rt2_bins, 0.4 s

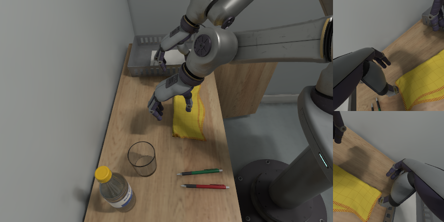R 625 -222 124, -9 -1 -100, 100 -3 -8, 70, tips 17 8 137, 26 94 138, 6 95 138, -16 96 134. L 625 -11 124, -10 0 -99, -99 3 10, 71, tips 17 -8 137, 26 -94 138, 6 -95 138, -16 -95 134. Camera 599 383 603, 8 -63 -78, -100 -4 -7

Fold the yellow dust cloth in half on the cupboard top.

0 114 129 140 128 119 128 85 128 128 128 128 128 128 128 128 128 128 128 128 115 128 141 128 119 128 84 128 128 128 128 128 128 128 128 128 128 128 128
